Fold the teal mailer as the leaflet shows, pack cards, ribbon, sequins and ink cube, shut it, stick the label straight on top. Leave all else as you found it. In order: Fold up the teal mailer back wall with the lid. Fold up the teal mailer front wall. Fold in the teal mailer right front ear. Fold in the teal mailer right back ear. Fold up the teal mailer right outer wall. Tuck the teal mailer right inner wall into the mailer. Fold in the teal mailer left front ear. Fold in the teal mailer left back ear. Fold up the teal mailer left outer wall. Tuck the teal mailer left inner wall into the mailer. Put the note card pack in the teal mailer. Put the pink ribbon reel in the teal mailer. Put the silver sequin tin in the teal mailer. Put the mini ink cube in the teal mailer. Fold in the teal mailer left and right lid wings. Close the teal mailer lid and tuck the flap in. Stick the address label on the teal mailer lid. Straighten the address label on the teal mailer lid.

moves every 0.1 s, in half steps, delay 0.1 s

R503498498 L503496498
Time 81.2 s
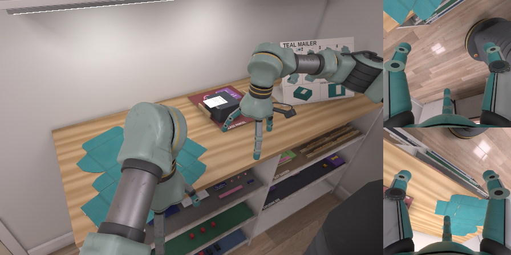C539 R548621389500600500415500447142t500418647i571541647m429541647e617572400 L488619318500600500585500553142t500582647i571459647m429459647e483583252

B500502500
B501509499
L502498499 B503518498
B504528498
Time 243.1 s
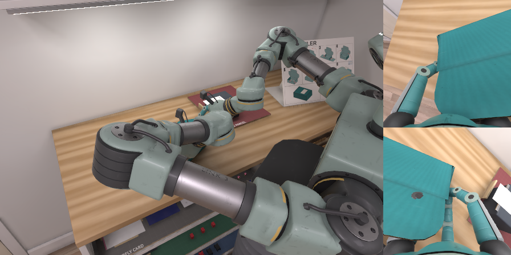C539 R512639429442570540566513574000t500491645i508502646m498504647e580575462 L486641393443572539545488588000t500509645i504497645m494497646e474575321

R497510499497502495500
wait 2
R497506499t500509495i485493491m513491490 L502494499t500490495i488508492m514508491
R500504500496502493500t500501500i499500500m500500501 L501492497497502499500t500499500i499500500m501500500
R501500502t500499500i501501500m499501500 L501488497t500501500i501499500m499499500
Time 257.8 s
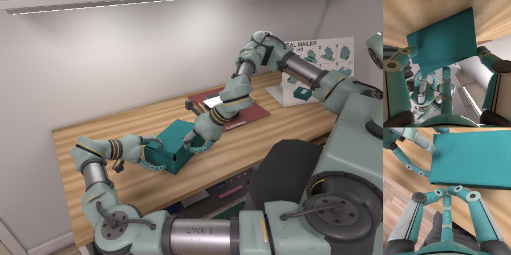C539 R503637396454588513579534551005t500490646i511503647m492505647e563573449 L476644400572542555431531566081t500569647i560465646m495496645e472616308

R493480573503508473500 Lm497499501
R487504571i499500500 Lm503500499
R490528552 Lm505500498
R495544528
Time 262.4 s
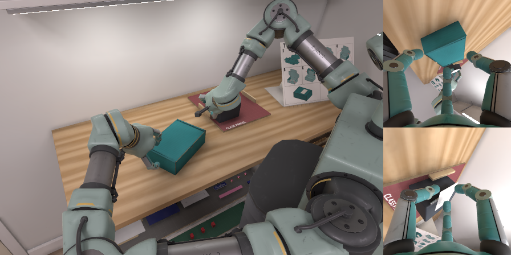C539 R524640465488562577491422561036t500474647i523513647m477513646e570550443 L474629387526574562407500538064t500550646i551471646m491495647e470597281

R502498515e506512515 Lt500495500i495503500
Lt500495500i495503500
Lt500495500i495503500
Lt500495500i495503500
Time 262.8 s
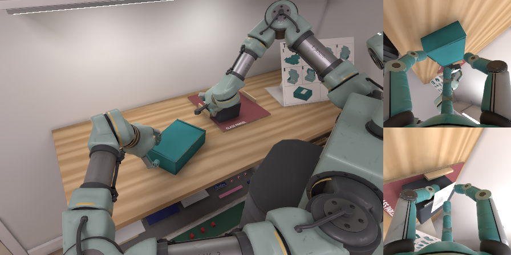C539 R524640467488562578491422561036t500474647i523513647m477513646e572552447 L474629387526574562407500538055t500544647i545474646m491495647e470597281

Lt500495500i495503500
Lt500495500i496503500
Lt500495500i496503500
Rt500502500i498499500 Lt500495500i496502500
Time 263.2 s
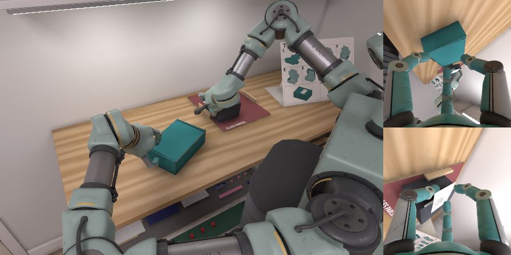C539 R524640468488562578491422561036t500474647i523513647m477513646e572552447 L474629387526574562407500538047t500539647i540477646m491495647e470597281

Rt500505500i495498500m503498501 Lt500495500i496502500
R503498498i495498500 Lt500495500i496502500
R503500496t500505500i495497500m504498500 Lt500495500i496502500
Rt500505500i495497500m505497500 Lt500495500i496502500
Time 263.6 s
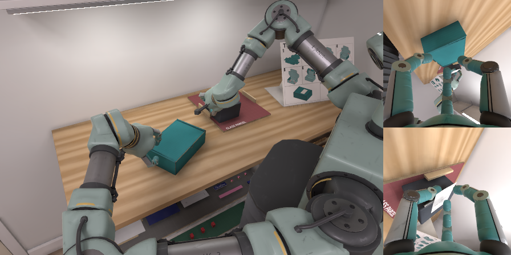C539 R524640467488562578491422561028t500479647i518511647m480512647e572552447 L474629387526574562407500538039t500531647i535480646m491495647e470597281

R503502496t500505500i495497500m505497500 Lt500495500i496502500
R503500496t500505500i495497500m505497500 Lt500495500i496502500
R503502496t500505500i495497500m505497500 Lt500495500i496502500
R503500496t500505500i495497500m505497500 Lt500495500i496502500
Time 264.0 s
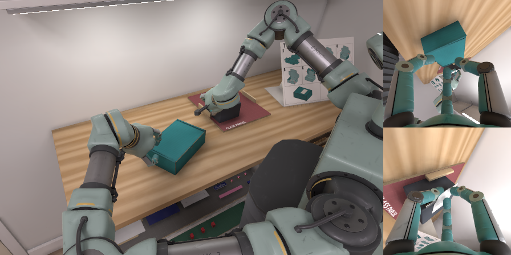C539 R524641467488562578491422561015t500485647i513508647m485509647e571552446 L474629387526574562407500538031t500525647i531482646m491495647e470597281

R503502496t500501500i495497500m505497500 Lt500495500i496502500
Rt500500499i494496499m505497499 Lt500495500i496502500
R504502495i494496499m506497499 Lt500495500i496502500
Ri495496499m505496499 Lt500495500i496503500
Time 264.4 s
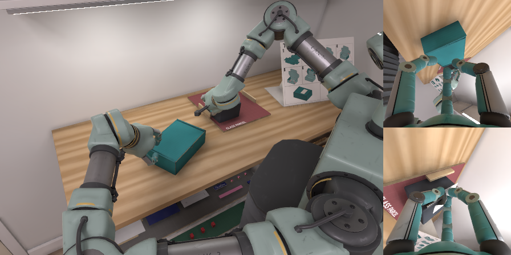C539 R524641467488562578491421561008t500485647i508506648m490507647e571552446 L474629387526574562407500538024t500519647i526485646m491495647e470597281

R503502494m505496500 Lt500495500i496503500
R503504494t500503499i496496497m502497498 Lt500495500i496503500
Rt500506497i492493494m506495495 Lt500495500i496502500
Rt500509496i488490491m511491492 Li496502500
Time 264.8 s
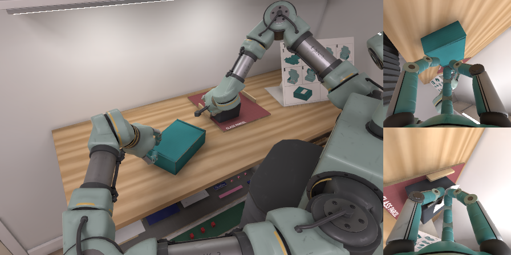C539 R524641466488562578491421561006t500486647i506506648m493507648e571552446 L474629387526574562407500538017t500513647i522488646m491495647e470597281

R503498498t500509496i487490491m512491492 Li496502500
R504490500 Li496502500
R504478500t500507497i488490492 Li496502500
R504464500 Li496502500
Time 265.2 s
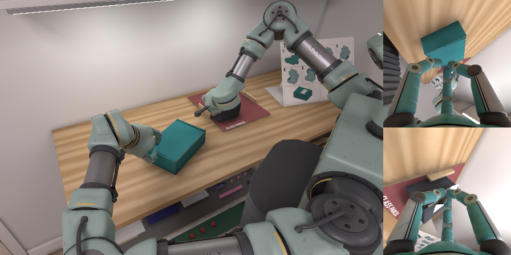C539 R524641466488562578491421561001t500489646i505505647m493504646e570552446 L474629387526574562407500538011t500510647i517490647m491495647e470597281

R504452500 Li496503500
R503444498 Li496503500
R503452498 Li496503500
Li498501500
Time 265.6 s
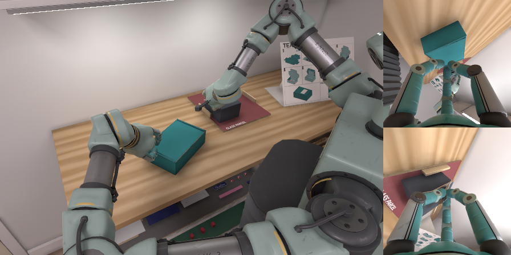C539 R524635466488562578491421561000t500490645i504502646m493502646e573548445 L474629387526574562407500538007t500510647i513493647m491495647e470597281

R503486501 Li497501500
Li498501500
hold
hold
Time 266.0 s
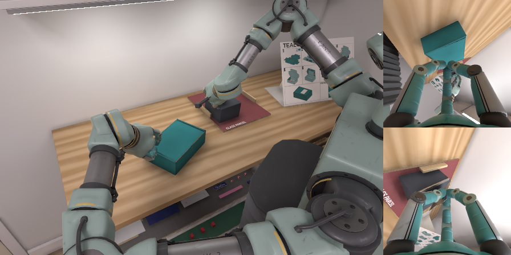C539 R524632466488562577491422561000t500490646i504502646m493502646e575545445 L474629387526574562407500538005t500510647i509495647m491495647e470597281

R502474499498502505500
R501454497495506512500
R497450490484518529500
R494462485472532548500
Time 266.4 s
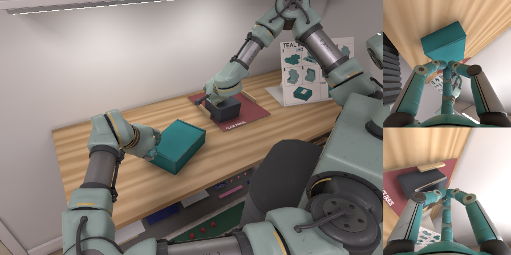C539 R524628465487563577494422562000t500490646i504502646m493502646e577544445 L474629387526574562407500538004t500510647i509495647m491495647e470597281

R489476481460544564500
R485484478455552571500
R485488478452556573500
R486490476449560572500
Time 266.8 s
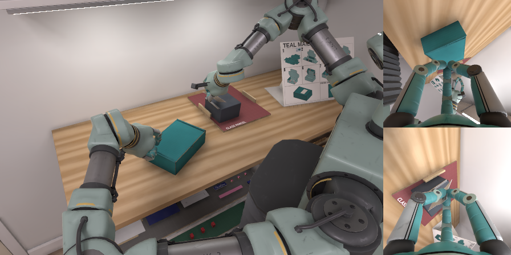C539 R521624462481572567533441573000t500490646i504502646m493502646e585545451 L474629387526574562407500538004t500510647i509495647m491495647e470597281

R486488476445562570500
R486488476443564566500
R486488476441566563500
R485490478441568558500
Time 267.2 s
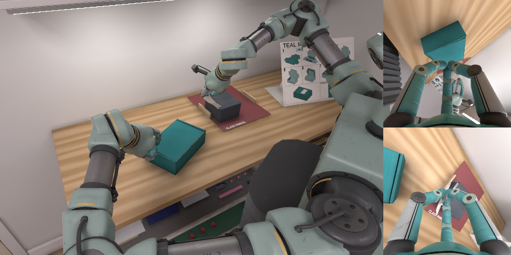C539 R519623458473581552572482567000t500490646i504502646m493502646e592553460 L474629387526574562407500538004t500510647i509495647m491495647e470597281

R485490477439568555500
R486490476436570550500
R486490476432570547500
R486490476431572544500
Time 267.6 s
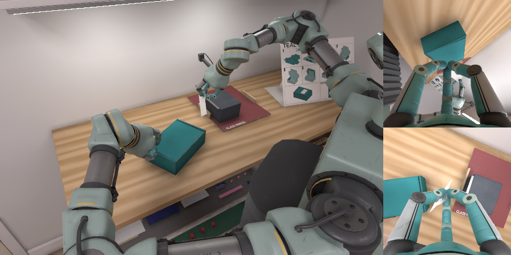C539 R516622453464586535591524534000t500490646i504502646m493502646e598562466 L474629387526574562407500538004t500510647i509495647m491495647e470597281

R485490478430572539500
R485490477428572536500
R485490477426572532500
R486490476424572529500
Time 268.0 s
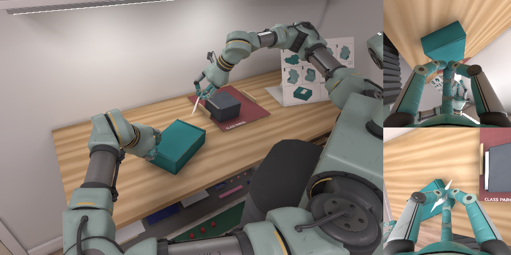C539 R513621450457588520588546490000t500490646i504502646m493502646e601572470 L474629387526574562407500538004t500510647i509495647m491495647e470597281

R486492476423572523500
R486492476421572519500
R484492475419570516500
R484492475417568512500
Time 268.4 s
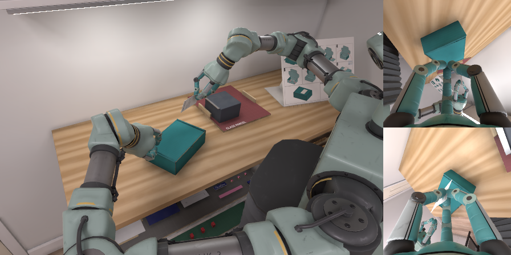C539 R510620445448585500564539434000t500490646i504502646m493502646e604582473 L474629387526574562407500538004t500510647i509495647m491495647e470597281

R484492475417568508500
R486492476415566504500
R486492476415564500500
R486492476416558497500
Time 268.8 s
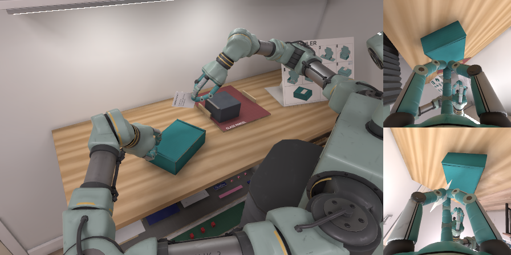C539 R507619440441579483533504406000t500490646i504502646m493502646e605591474 L474629387526574562407500538004t500510647i509495647m491495647e470597281

R486494480424550495500
R490494483437540494500
R493496488459526496500
hold
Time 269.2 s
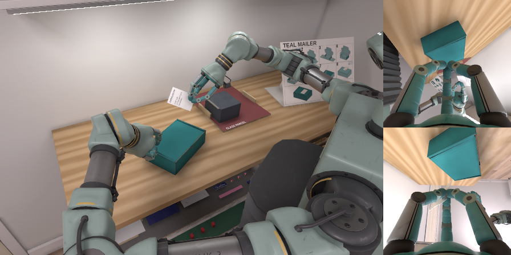C539 R505618437437571469506465407000t500490646i504502646m493502646e605600474 L474629387526574562407500538004t500510647i509495647m491495647e470597281

hold
hold
R502496499
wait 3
R501496497
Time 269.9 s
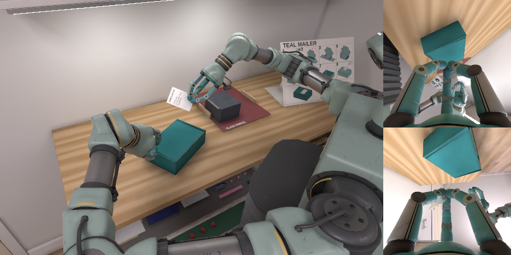C539 R504618437436570467503459409000t500490646i504502646m493502646e605602473 L474629387526574562407500538004t500510647i509495647m491495647e470597281

hold
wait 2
R502498492499500498500e498492501
R505502484495500496500e496488500
R507506471491498492500e490482499
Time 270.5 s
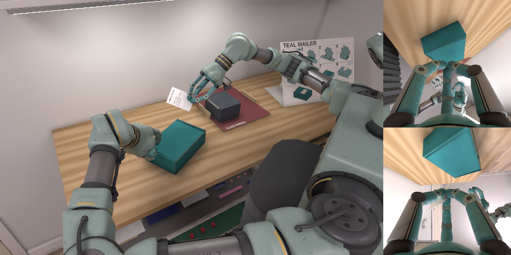C539 R504618436436570467503460409000t500490646i504502646m493502646e605602473 L474629387526574562407500538004t500510647i509495647m491495647e470597281

R509510458484498484500e485476497
R509510447477500479500e483466498
R510510437470504471500e476456498
R511508434461508463500e471450493 Le498504505
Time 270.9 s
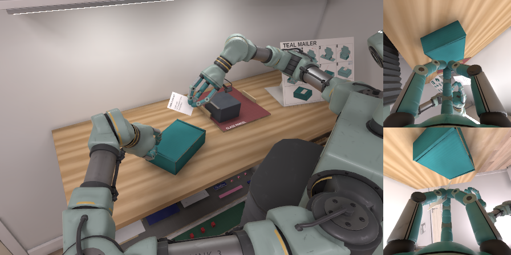C539 R505619431441571462500453412000t500490646i504502646m493502646e604598473 L474629387526574562407500538004t500510647i509495647m491495647e470596281

R509502435453514458500e470446492
R507498443447522454500e472448491
R503494452441528453500e476452490
R499492462437534453500e484462493
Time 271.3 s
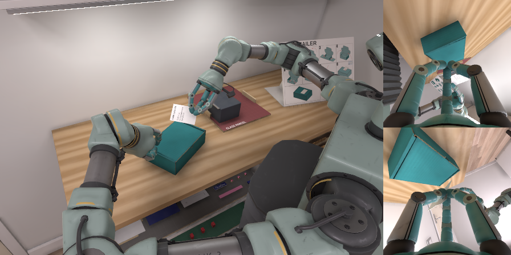C539 R506621421452572450486438423000t500490646i504502646m493502646e600590472 L474629387526574562407500538004t500510647i509495647m491495647e470597281

R494490473432540456500e491478496
R488488484431544459500e499486498
R484490495430546466500e505498502
R480494505433546471500e511504503
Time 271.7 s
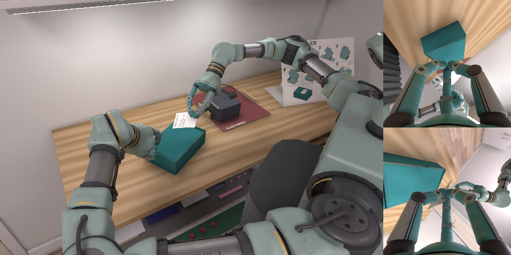C539 R506619415459562433453423457000t500490646i504502646m493502646e599584472 L474629387526574562407500538004t500510647i509495647m491495647e470596281

R476496514437546478500e515514506
R475498521443546484500e517518506
R476502527450544489500e520522507
R478506531457540492500e517526506
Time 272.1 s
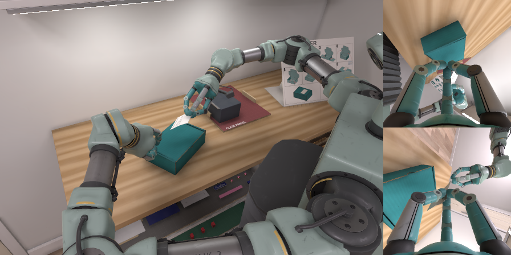C539 R502618416449543426436423499000t500490646i504502646m493502646e601585472 L474629387526574562407500538004t500510647i509495647m491495647e470596281

R479508532463534496500e515530506
R482510529471530498500e509530504
R485508527477524499500e506528503
R491506521484518500500e505520502 L502498499e499506507
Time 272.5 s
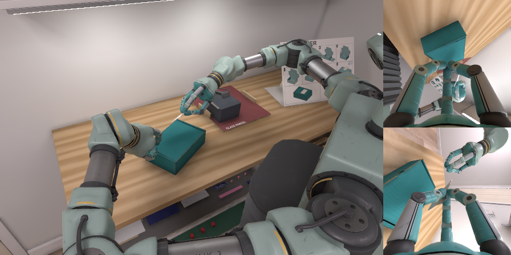C539 R497619421435530430436428528000t500490646i504502646m493502646e604589473 L474629387526574562407500538004t500510647i509495647m491495647e470596281

R496504514489512501500
hold
R500500500
hold
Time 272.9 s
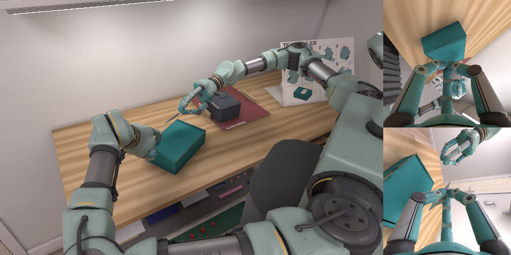C539 R496620424430525433439431538000t500490646i504502646m493502646e606591474 L474629387526574562407501538004t500510647i509495647m491495647e470597281

hold
hold
R502500499 L502498503
R502512499 L505500520495504496500
R502528499 L507504544492510491500
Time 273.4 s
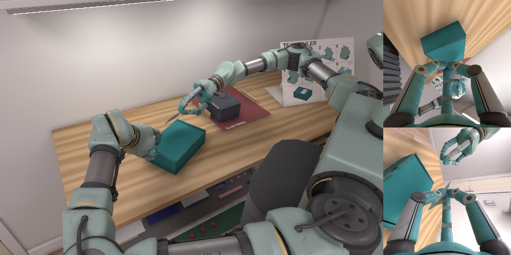C539 R496621424429524434439431539000t500490646i504502646m493502646e606591474 L474629387526574562407500538004t500510647i509495647m491495647e470597281

R502540499502500499500 L510508575487518482500
R502540499 L514510598485524477500
R502530499 L517512612483528473500
L517512616483528473500
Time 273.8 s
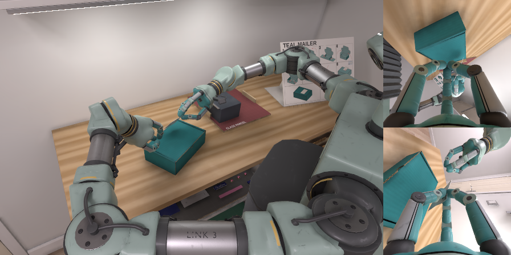C539 R495627424430525434439431539000t500490646i504502646m493502646e605595474 L475631398538575554412512546004t500510647i509495647m491495647e468597295

L518512609485526474500
L517510599488524475500
L514508586490520478500
L512506571492518482500
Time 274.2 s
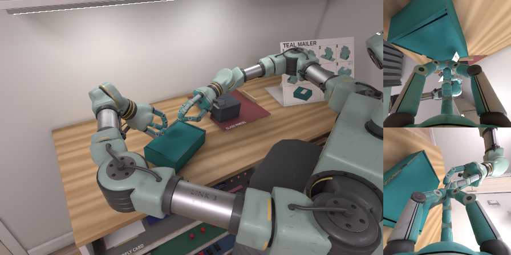C539 R496628424429525434439431539000t500490646i504502646m493502646e605596474 L478633415557572540423529557004t500510647i509495647m491495647e472595323

L511504556494512485500
L508500535497508490500
hold
R501496497
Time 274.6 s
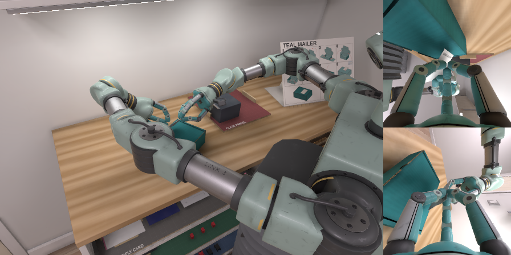C539 R496628424429525434439431539000t500490646i504502646m493502646e605596474 L479634424565568533430537561004t500510647i509495647m491495647e482594346

hold
hold
hold
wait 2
R500498496 L506498490
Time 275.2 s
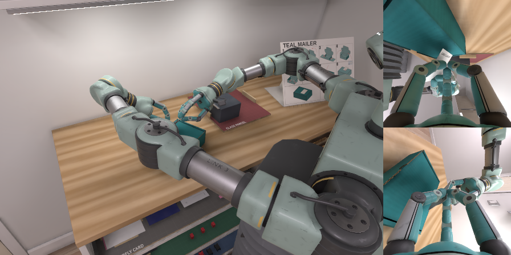C539 R496628424429525434439431539000t500490646i504502646m493502646e605596474 L479634425565568533430537561004t500510647i509495647m491495647e485594349

L507498487
hold
hold
hold
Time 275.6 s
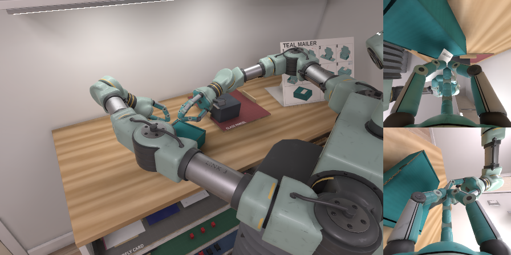C539 R495628424429525434439431539000t500490646i504502646m493502646e605596474 L479634424565568533430537561004t500510647i509495647m491495647e483594347

hold
R503502496505494502500
R503506496510488501500
R505508497513484502500
R505508497511484503500
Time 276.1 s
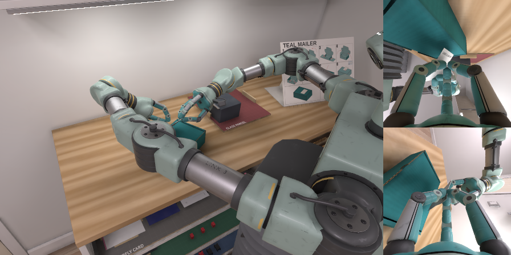C539 R496629424431526433439430536000t500490646i504502646m493502646e604596474 L480634424565568533430537561004t500510647i509495647m491495647e483594347

R503506498508488502500
R503502496
hold
hold
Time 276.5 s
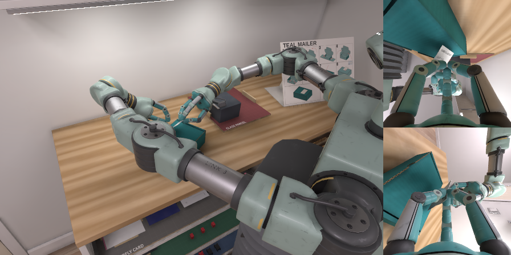C539 R496630424436529429437427528000t500490646i504502646m493502646e603595473 L479634424565568533430537561004t500510647i509495647m491495647e483594347

hold
R501510497498500497500 L510506497
R502522495495500491500 L516516500
R502530495493500488500 L522526502
R502530495491500484500 L524530502
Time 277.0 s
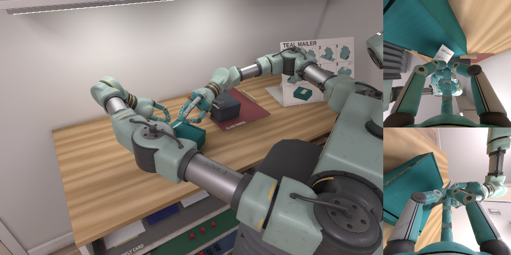C539 R496631424436529429437428528000t500490646i504502646m493502646e602596473 L480635424565568533430537561004t500510647i509495647m491495647e483594346

R503526496491500484500 L523528501
R501520497490500487500 L523526501
R501512497 L518522499
R501506497497500495500 L514522497
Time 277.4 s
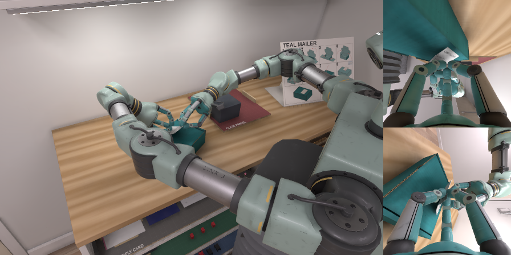C539 R497636423438531427431434531000t500490646i504502646m493502646e600597473 L483640425565568533430537561004t500510647i509495647m491495647e482598345

L512522493
L509522492
L507518492
L503516494
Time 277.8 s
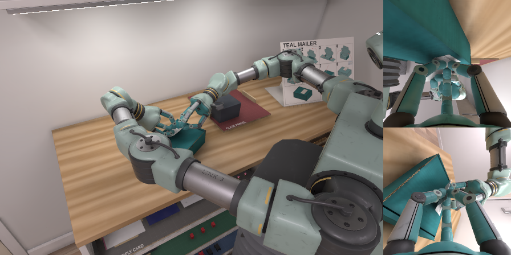C539 R497637423439531427429437532000t500490646i504502646m493502646e600597472 L485644425565568533430537561004t500510647i509495647m491495647e481600344

L502518495
L502520495t500503501
L503520494
R501496497 L503518494t500506503
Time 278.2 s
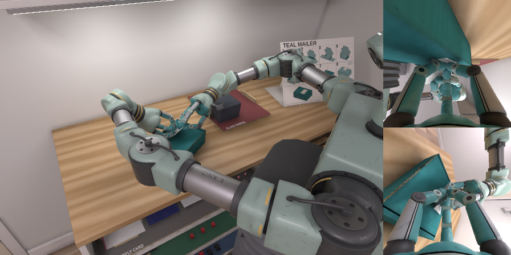C539 R497637423439531427429437532000t500490646i504502646m493502646e600597472 L485645425566568534430537561001t500506645i507494646m491495647e482601344

Lt500507504i503502501
Lt500508504
Lt500509504i504502501
Lt500510505i504503501
